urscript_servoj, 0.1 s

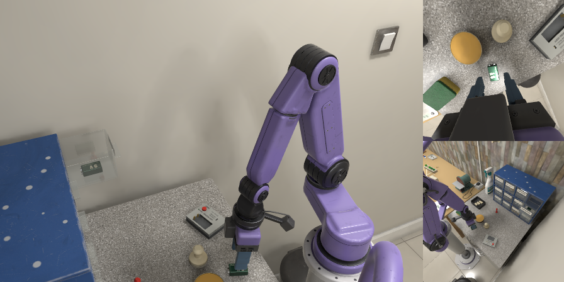R joints 56 -108 14 148 -9 14 36, 217 58 64, 8 3 -100, 42 -91 0, 46. Camera 63 661 878, 28 -74 -61, -93 -36 1
servoj([0.9799, -1.8897, 0.2415, 2.5791, -0.1637, 0.2495, 0.6333])
rq_move(131)

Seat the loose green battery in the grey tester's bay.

servoj([1.0228, -1.9229, 0.3584, 2.5649, -0.2656, 0.1493, 0.7279])
